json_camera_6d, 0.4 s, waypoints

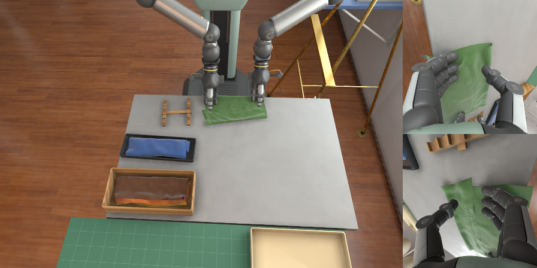R 41 -136 1343, 1 89 46, 6 -46 88, 43, tips 0 -31 145, 23 29 147, 0 29 147, -23 30 147. L 259 -151 1343, 2 89 45, -7 45 -89, 43, tips 0 31 145, 23 -29 147, 0 -29 147, -23 -29 147. Base. Camera 1870, -4 -54 -84
{"right": {"position": [0.041, -0.136, 1.343], "rotation": [-0.998, -0.024, 0.059, 0.064, -0.462, 0.885], "gripper": 0.043, "thumb": [0.000, -0.031, 0.145], "index": [0.023, 0.029, 0.147], "middle": [0.000, 0.029, 0.147], "ring": [-0.023, 0.030, 0.147]}, "left": {"position": [0.259, -0.151, 1.343], "rotation": [0.998, 0.015, -0.067, -0.067, 0.453, -0.889], "gripper": 0.043, "thumb": [0.000, 0.031, 0.145], "index": [0.023, -0.029, 0.147], "middle": [0.000, -0.029, 0.147], "ring": [-0.023, -0.029, 0.147]}, "base": [0.000, 0.000, 0.000]}

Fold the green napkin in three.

{"right": {"position": [0.040, -0.135, 1.345], "rotation": [-0.998, -0.018, 0.059, 0.061, -0.450, 0.891], "gripper": 0.043, "thumb": [0.000, -0.031, 0.145], "index": [0.023, 0.029, 0.147], "middle": [0.000, 0.030, 0.147], "ring": [-0.023, 0.030, 0.147]}, "left": {"position": [0.259, -0.150, 1.345], "rotation": [0.998, 0.015, -0.068, -0.067, 0.453, -0.889], "gripper": 0.043, "thumb": [0.000, 0.032, 0.145], "index": [0.023, -0.029, 0.147], "middle": [0.000, -0.029, 0.147], "ring": [-0.023, -0.029, 0.147]}, "base": [0.000, 0.000, 0.000]}
